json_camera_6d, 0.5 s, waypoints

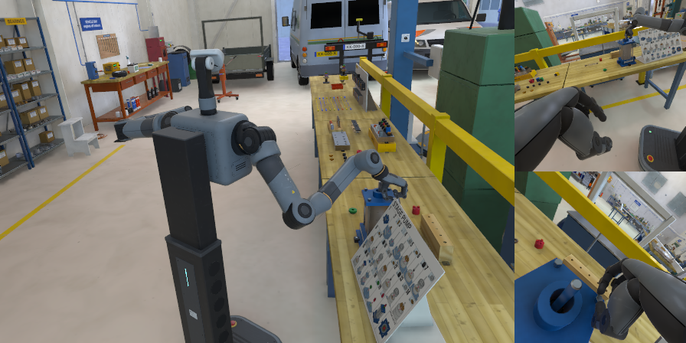R 542 112 1490, 15 91 38, 99 -14 -4, 3, tips 17 32 107, 25 59 107, 6 44 72, -13 40 64. L -276 -91 1980, 7 100 -5, -100 7 1, 15, tips 17 -24 124, 25 -69 125, 6 -44 75, -13 -40 67. Base. Camera 933, -7 -92 -38
{"right": {"position": [0.542, 0.112, 1.490], "rotation": [-0.014, -0.384, 0.923, 0.989, -0.140, -0.043], "gripper": 0.003, "thumb": [0.017, 0.032, 0.107], "index": [0.025, 0.059, 0.107], "middle": [0.006, 0.044, 0.072], "ring": [-0.013, 0.040, 0.064]}, "left": {"position": [-0.276, -0.091, 1.980], "rotation": [-0.009, -0.049, -0.999, -0.998, 0.069, 0.006], "gripper": 0.015, "thumb": [0.017, -0.024, 0.124], "index": [0.025, -0.069, 0.125], "middle": [0.006, -0.044, 0.075], "ring": [-0.013, -0.040, 0.067]}, "base": [0.000, 0.000, 0.000]}

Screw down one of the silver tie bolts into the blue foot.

{"right": {"position": [0.545, 0.112, 1.494], "rotation": [-0.847, -0.150, 0.511, 0.522, -0.421, 0.742], "gripper": 0.002, "thumb": [0.017, 0.033, 0.107], "index": [0.024, 0.059, 0.109], "middle": [0.006, 0.044, 0.074], "ring": [-0.013, 0.040, 0.066]}, "left": {"position": [-0.277, -0.091, 1.978], "rotation": [-0.009, -0.048, -0.999, -0.998, 0.070, 0.006], "gripper": 0.016, "thumb": [0.017, -0.024, 0.124], "index": [0.025, -0.069, 0.125], "middle": [0.006, -0.043, 0.075], "ring": [-0.013, -0.040, 0.067]}, "base": [0.000, 0.000, -0.001]}
